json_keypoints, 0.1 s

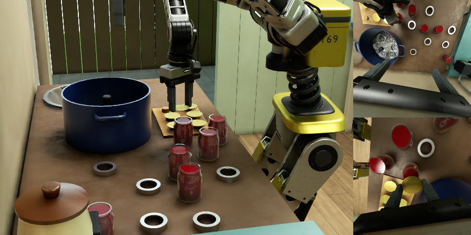R 332 58 122, -1 0 -100, 78 63 0, 50. L 485 199 405, 0 0 -100, 0 100 0, 110. Base. Camera 413 1402 637, -5 -92 -38, -100 5 0
{"right": {"points": [332.7, 57.5, 242.0, 304.6, 35.7, 122.1, 359.5, 79.7, 121.9]}, "left": {"points": [484.7, 199.4, 525.2, 484.7, 264.4, 405.2, 484.9, 134.4, 405.2]}, "base": [0.0, 0.0, 0.000]}

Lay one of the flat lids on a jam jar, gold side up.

{"right": {"points": [324.6, 64.9, 223.5, 299.4, 44.5, 103.4, 350.5, 85.5, 103.6]}, "left": {"points": [484.6, 199.2, 525.3, 484.6, 264.2, 405.3, 484.8, 134.2, 405.3]}, "base": [-0.1, 0.0, 0.000]}
